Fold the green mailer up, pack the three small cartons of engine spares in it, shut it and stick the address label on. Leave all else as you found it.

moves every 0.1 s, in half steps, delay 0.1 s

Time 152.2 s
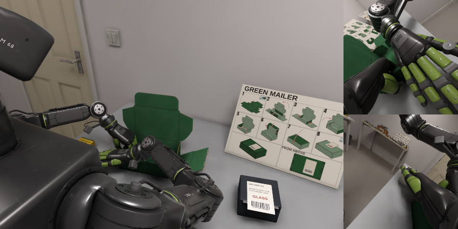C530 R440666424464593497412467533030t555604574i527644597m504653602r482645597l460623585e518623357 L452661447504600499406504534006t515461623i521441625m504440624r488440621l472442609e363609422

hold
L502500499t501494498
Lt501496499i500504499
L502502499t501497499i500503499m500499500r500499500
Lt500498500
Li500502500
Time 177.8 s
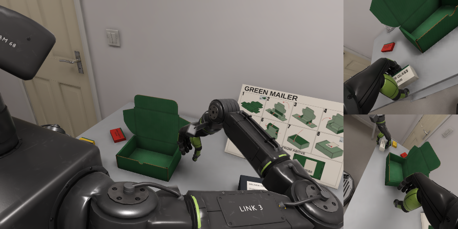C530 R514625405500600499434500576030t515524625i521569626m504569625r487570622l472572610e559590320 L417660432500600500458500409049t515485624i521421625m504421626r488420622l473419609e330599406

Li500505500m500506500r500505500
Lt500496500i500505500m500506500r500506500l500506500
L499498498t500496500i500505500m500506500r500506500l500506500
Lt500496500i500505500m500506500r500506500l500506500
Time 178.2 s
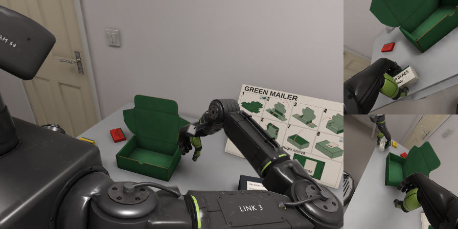C530 R514625405500600499434500576030t515524625i521569626m504569625r487570622l472572610e559590320 L417660432500600500458500409039t515481624i521427625m504428626r488427622l472427609e330599406

Lt500501500i500505500m500501499r500506500l500505500
Lt500499500i500501500m500502499r500506499l500504500
Lt500492499i500502499m500502499r500502499
Lt501485498i500504499m500504499r500502499
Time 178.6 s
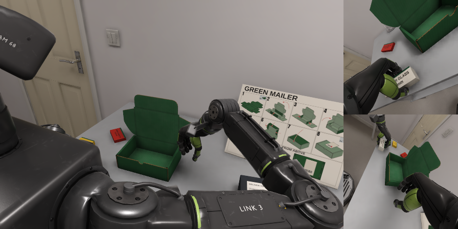C530 R514625405500600499434500576030t515524625i521569626m504569625r487570622l472572610e559590320 L417660432500600500458500409038t515482625i521430625m504430625r488432622l472432609e330599406

Lt501483497i500506499r500501500
Lt500485497i500506499m500504499r500501500
Lt500485497i500508499m500506499
Lt499485497i500508498r500502499l501501500
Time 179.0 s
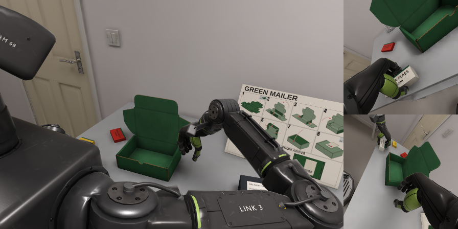C530 R514625405500600499434500576030t515524625i521569626m504569625r487570622l472572610e559590320 L417660432500600500458500409035t516480624i521430625m504430625r487431622l473432609e330599406

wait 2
L500464500495500503500
L502430499491500505500e503470517
L504414502490504503500
L506418503490510503500
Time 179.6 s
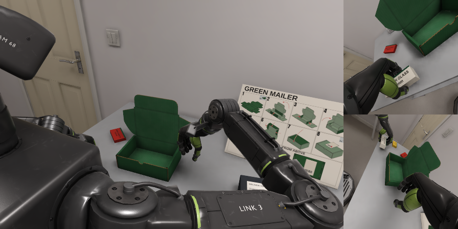C530 R514625405500600499434500576030t515524625i521569626m504569625r487570622l472572610e559590320 L418648432497600495457494410035t516480624i521430625m504431625r487431622l473432609e331594408

L514430513492528502500
L523446519496548500500
L527462524500558496500
L527474524502560495500
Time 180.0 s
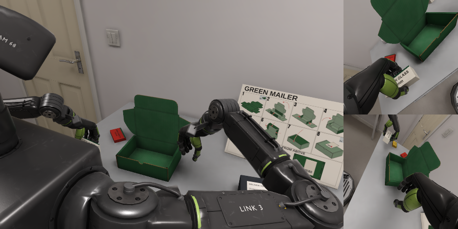C530 R514625405500600499434500576030t515524625i521569626m504569625r487570622l472572610e559590320 L422637436495600493431491428035t516480624i521430625m504431625r487431622l473432609e331590410

L524482523502560495500
L526484522503560494500t498485497r501501500l499501500
L527484524503560494500
L527482524503560494500
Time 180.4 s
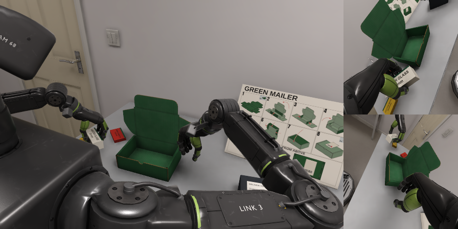C530 R514625405500600499434500576030t515524625i521569626m504569625r487570622l472572610e559590320 L427634440496600496409495460035t516480624i521430625m504431625r488431622l472432609e333590412

L526484522503560494500
L523484519503556494500
L516488512502534496500
L505494502502512499500
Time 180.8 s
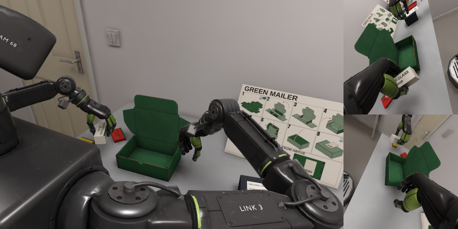C530 R514625405500600499434500576030t515524625i521569626m504569625r487570622l472572610e559590320 L433631446500600499400500501035t515480624i521430625m504431626r488431622l472432609e341593418

L498498497
Lt498485497l501502500
hold
hold
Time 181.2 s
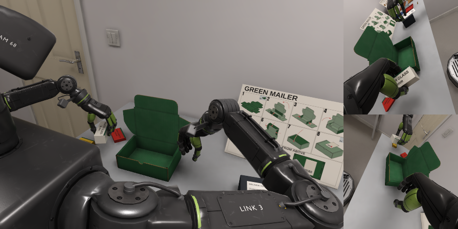C530 R514625405500600500434500576030t515524625i521569626m504569625r487570622l472572610e559590320 L433631446500600500400500502035t515480624i521430625m504431626r488431622l472433609e341593418

L500498500
L500498500
hold
L499498498
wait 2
L554506494500516500500e551512529
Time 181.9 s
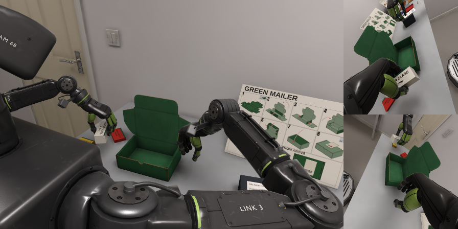C530 R514625405500600499434500576030t515524625i521569626m504569625r487570622l472572610e559590320 L433631446500600500400500502035t515480624i521430625m504431626r488431622l472433609e341593418

L609514489500532500500e606524553
L633518487500538500500e631528552
L627522488500536500500e627522538
L597542489500530500500
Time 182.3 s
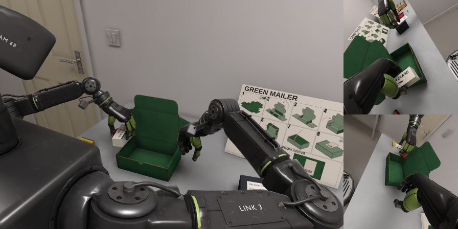C530 R514625405500600499434500576030t515524625i521569626m504569625r487570622l472572610e559590320 L455635444500600499403500524035t515480624i521430625m504431626r488431622l472433609e359597426

L560564489502520499500
L526576492502510499500
L505576497
L497566499
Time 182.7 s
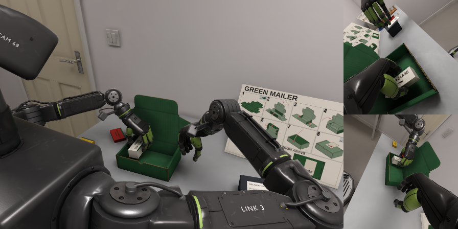C530 R514625405500600500434500575030t515524625i521569626m504569625r487570622l472572610e559590320 L467649443499600499407499537035t515480624i521430625m504431626r488431622l472433609e376603428

L497550499
L497526499
L499508498t497485497i500507499m501506498
L499498498
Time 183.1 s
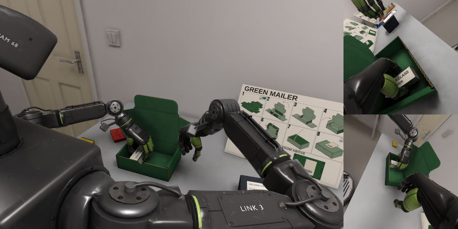C530 R514625405500600499434500576030t515524625i521569626m504569625r487570622l472572610e559590320 L467659443499600499407500536035t515480624i521430625m504431625r488431622l472433609e377608425

hold
hold
hold
L497496499
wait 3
L499498498
L499502498
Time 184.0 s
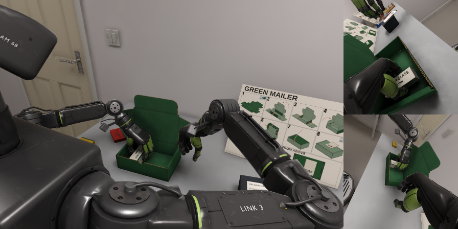C530 R514625405500600500434500576030t515524625i521569626m504569625r487570622l472572610e559590320 L467658443499600500407500536035t515480625i521430625m504431625r488431622l472433609e376608425

L499506498
L497508499
L499498498t499484497i500506499r499500500
hold
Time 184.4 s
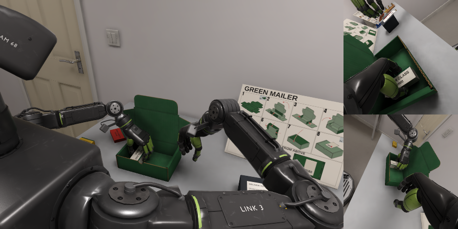C530 R514625405500600500434500576030t515524625i521569626m504569625r487570622l472572610e559590320 L467659443500600500407500536035t515481625i521430625m504431625r488431622l472433609e377609425

hold
L497498499
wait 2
Lt499485497
Lt499493499i500503499m500503499l500501500
Lt500501500i500499500m500499500l500499500
Lt500502500i500497500m500498500r500497500l500497500
Lt500504500i500495500m500496500r500495500l500495500
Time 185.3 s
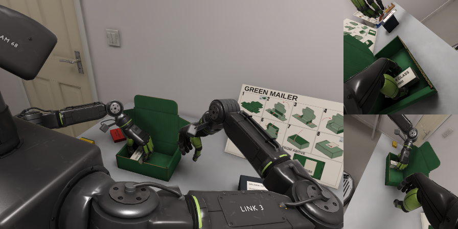C530 R514625405500600500434500576030t515524625i521569626m504569625r487570622l472572610e559590320 L467659443499600500407500536037t515482625i521429626m504430625r487430622l472432609e376609425

Lt500505500i500493500m500492500r500492500l500488500
Lt500503500i500495500
Lt500500499m500496500
Lt500498500
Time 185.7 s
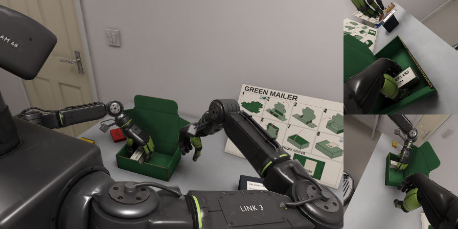C530 R514625405500600500434500576030t515524625i521569626m504569625r487570622l472572610e559590320 L467659443499600500407499536049t515486625i521423626m504422625r487423622l473421610e376609425

L499476498
L499442498
L499418498
L497414499501500497500t500501500i500499500m500499500r500499500l500499500
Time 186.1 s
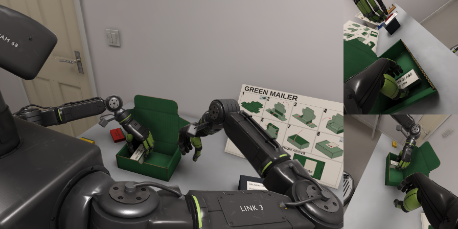C530 R514625405500600499434500576030t515524625i521569626m504569625r487570622l472572610e559590320 L467651443499600500407500536047t515484625i521422626m504422625r487422622l473420609e376607426

L475424505499496498500t500513500i500487500m500487500r500487500l500491500
L441438513500490500500t500514500i500486500r500486500l500489499
L410456519500484500500m500489500
L389472524500478500500l500495498e403476479
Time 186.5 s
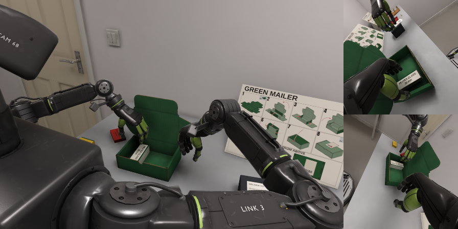C530 R514625405500600500434500576030t515524625i521569626m504569625r487570622l472572610e559590320 L456636446500600500405500530072t515497625i521409626m504410625r487409622l473409609e365599427

L381482526500476500500e397474469
L382484528500476500500e405476462
L397488545498470501500e425478465
L423494571498460501500
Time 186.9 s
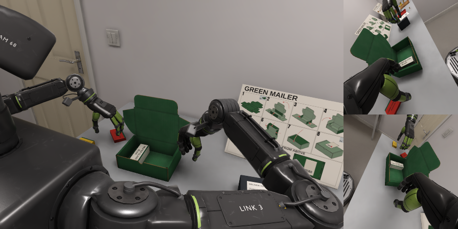C530 R514625405500600500434500576030t515524625i521569626m504569625r487570622l472572610e559590320 L433632452501600501401501513075t515498625i521409626m504409626r487408622l473409609e348595421

L466504593498454501500
L512510606500450500500
L545514608501452502500l499497499
L555516609501452502500
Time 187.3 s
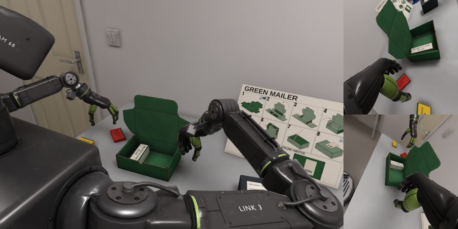C530 R514625405500600499434500576030t515524625i521569626m504569625r487570622l472572610e559590320 L430635476501600499403500474075t515498625i521409626m504409626r487408622l473409609e351595423

L543510577503466501500
L521502532
L504498502503496501500
L500496496
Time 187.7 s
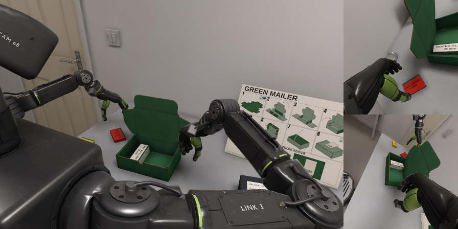C530 R514625405500600499434500575030t515524625i521569626m504569625r487570622l472572610e559590320 L436636487500600499409500459075t515498625i521409626m504409625r487408622l472407608e360595426

hold
hold
hold
hold
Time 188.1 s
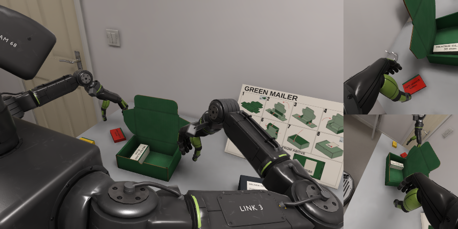C530 R514625405500600500434500576030t515524625i521569626m504569625r487570622l472572610e559590320 L436636487500600499409500459075t515498625i521409626m504409625r487408622l472407608e360595426

L501498497
L501498497
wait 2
L499540498r500502500l500501500
L497582499t500495500i500502500m500501500e505528493
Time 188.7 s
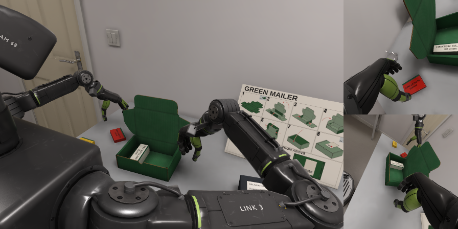C530 R514625405500600500434500576030t515524625i521569626m504569625r487570622l472572610e559590320 L436640487500600500409500459075t515498625i521408626m504409625r487408622l472408608e360597426

L497596499t500498500m500502500e509532492
L497584499t500496500
L498564497t500501500i500499500m500500499l499497499
L498544497i500501500m500501500
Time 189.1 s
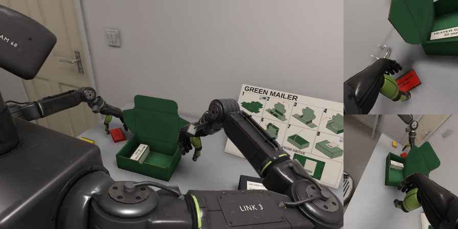C530 R514625405500600499434500576030t515524625i521569626m504569625r487570622l472572610e559590320 L436657487500600499409500459070t515495625i521410626m504410625r487410622l473412609e361602425

L499522498t500501500
Li500501500
hold
Lt500496500i500504500m500505500r500505500l500504500
Ll500504500
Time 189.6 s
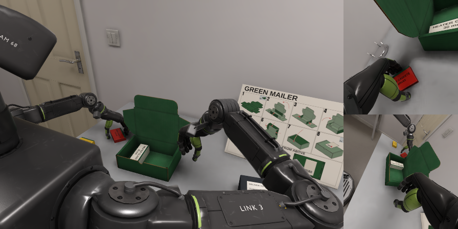C530 R514625405500600500434500576030t515524625i521569626m504569625r487570622l472572610e559590320 L436661487500600499409500459070t515496625i521411626m504411625r487410622l473410609e362605424

Li500504500m500505500l499503500
Lt500496500i500504500m500505500r500505500l499499499
Li500505500m500505500r500505500l499497498
Lt500496500m500505500r500505500l499496498
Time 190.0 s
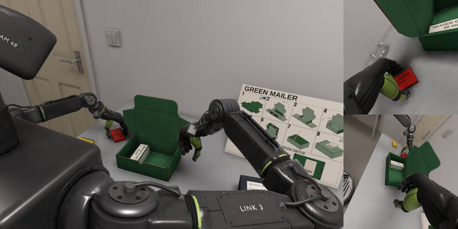C530 R514625405500600499434500576030t515524625i521569626m504569625r487570622l472572610e559590320 L436661487500600499409500459061t515492625i521415626m504417626r487415622l473418611e362605424

Lt500496500i500505500m500505500r500505500l499492498
Lt500496500i500505500m500505500r500505500
Lt500501500i500505500m500501500r500505500
Lt500499500i500501500m500501500r500505500l500497499
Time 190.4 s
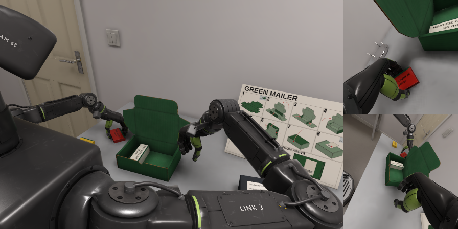C530 R514625405500600499434500576030t515524625i521569626m504569625r487570622l472572610e559590320 L436661487500600499409500459052t516489625i521422626m504422626r487422622l473411609e362605424

Lt500493499i500502499m500502499r500501500
Lt500486499i500504499m500503499r500501500
Lt500483498i500506499m500504499r500502499
hold
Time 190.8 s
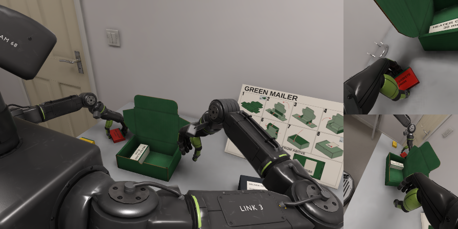C530 R514625405500600499434500576030t515524625i521569626m504569625r487570622l472572610e559590320 L436661487500600499409500459051t516488624i521422625m504423625r487423622l473410609e362605424

Lt500484498i500508499m500506499
hold
Lt499485498r501502500
Lm500505499
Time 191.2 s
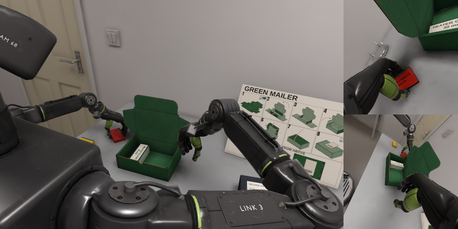C530 R514625405500600499434500576030t515524625i521569626m504569625r487570622l472572610e559590320 L436661487500600499409500459050t516487624i521422625m504423625r487424622l473410609e362605424

hold
hold
L498496497
hold
hold
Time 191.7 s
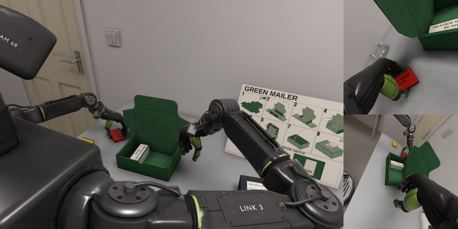C530 R514625405500600499434500576030t515524625i521569626m504569625r487570622l472572610e559590320 L436661487500600499409500459050t516487624i521422625m504423625r488423622l473410609e362605424

hold
L499464498
L501432497
L501416497
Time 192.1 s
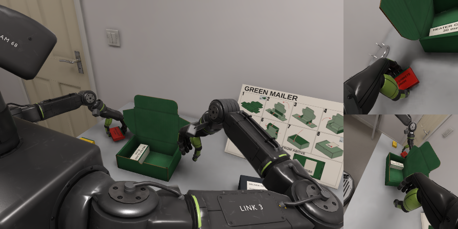C530 R514625405500600499434500576030t515524625i521569626m504569625r487570622l472572610e559590320 L436654487500600500409500459050t516487624i521422625m504423625r488423622l473410609e361602424

L496418493500502500500
L486422476500508500500
L473432453500516500500e456470491
L458446430500526500500e437474478
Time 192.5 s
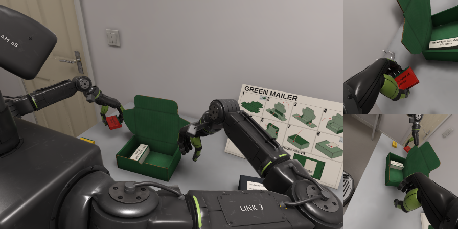C530 R514625405500600499434500576030t515524625i521569626m504569625r487570622l472572610e559590320 L433638482500600500406500465050t516487624i521422625m504423625r488423622l473410609e354596424

L449460410500534500500e429480469
L462472397499542498500e442486471
L489478396497548499500
L531486404498554501500
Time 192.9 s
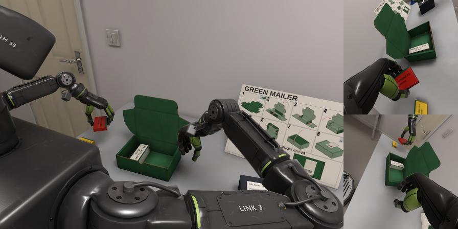C530 R514625405500600499434500576030t515524625i521569626m504569625r487570622l472572610e559590320 L425632464501600501401501489050t516487624i521422625m504423625r488423622l473410609e343593419

L560492420498554501500
L549496452497536499500
L518498483
L500498496500502500500
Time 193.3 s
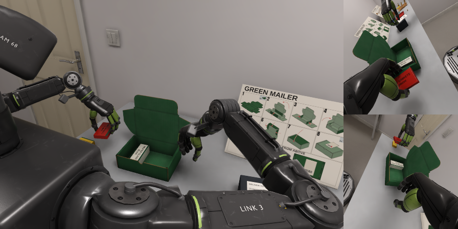C530 R514625405500600499434500575030t515524625i521569626m504569625r487570622l472572610e559590320 L434631451500600500402500520050t516487624i521422625m504423625r488423622l473410609e346594421

hold
L507500496
L549504486500504500500
L595508473500508500500
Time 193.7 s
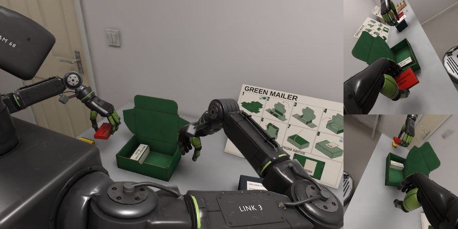C530 R514625405500600500434500576030t515524625i521569626m504569625r487570622l472572610e559590320 L435631450500600500402500520050t516487624i521422625m504423625r488423622l473410609e347594421

L616510466500510500500e590516534
L618510465500512500500e597512530
L615510464500512500500e601512523
L613512464502510499500e603512515
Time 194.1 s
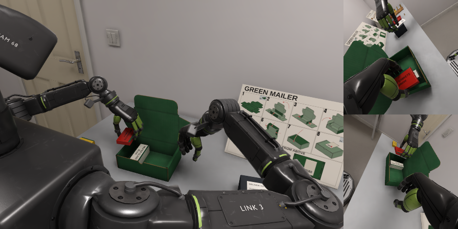C530 R514625405500600499434500576030t515524625i521569626m504569625r487570622l472572610e559590320 L463634442500600499405500530050t516487624i521422625m504423625r488423622l473410609e371599428

L611512465502510499500e603510508
L605520466502510499500e601510500
L576544475501508497500e571520492
L545566486501504497500
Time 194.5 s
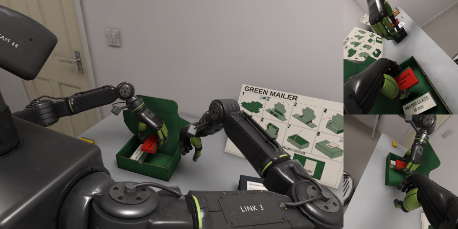C530 R514625405500600500434500576030t515524625i521569626m504569625r487570622l472572610e559590320 L484638435500600500407500536050t516487624i521422625m504423625r488423622l473410609e388600429

L515578494
L501570497
L495560498
L496546498
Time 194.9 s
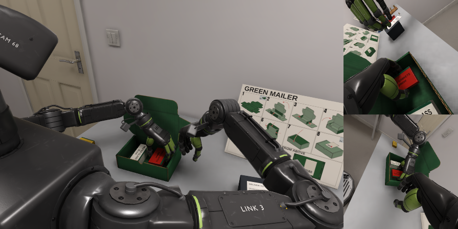C530 R514625405500600500434500576030t515524625i521569626m504569625r487570622l472572610e559590320 L488654434500600500407500537050t516487624i521422625m504423625r488423622l473410609e394607426

L496526498
hold
hold
hold
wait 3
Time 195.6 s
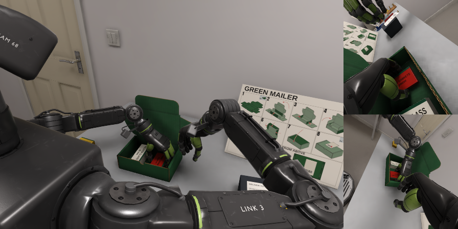C530 R514625405500600500434500576030t515524625i521569626m504569625r487570622l472572610e559590320 L487659434500600500407500537050t516487624i521422625m504423625r488423622l473410609e394610425

hold
L497500499
L497504499
L497506499
L497508499
L497508499
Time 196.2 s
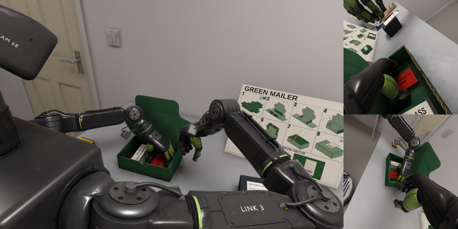C530 R514625405500600500434500576030t515524625i521569626m504569625r487570622l472572610e559590320 L487661435501600500407501537050t516487624i521422625m504423625r488423622l473410609e394611424

L497498499
hold
hold
hold
